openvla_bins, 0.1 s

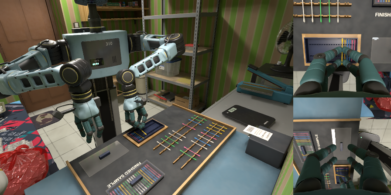R -192 126 563, 4 90 43, -68 -29 67, 26, tips 19 -21 131, 19 21 131, -19 21 131, -19 -21 131. L -35 123 733, 24 95 21, -73 32 -61, 0, tips 19 6 131, 19 -6 131, -19 -9 132, -19 8 131. Base. Camera 492, -4 -90 -43

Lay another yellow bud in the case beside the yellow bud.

128 128 128 128 128 128 60 128 128 128 128 128 128 128 128 128 128 128 128 128 128 128 128 128 128 0 128 129 129 128 128 128 128 128 128 128 128 128 128 128 128
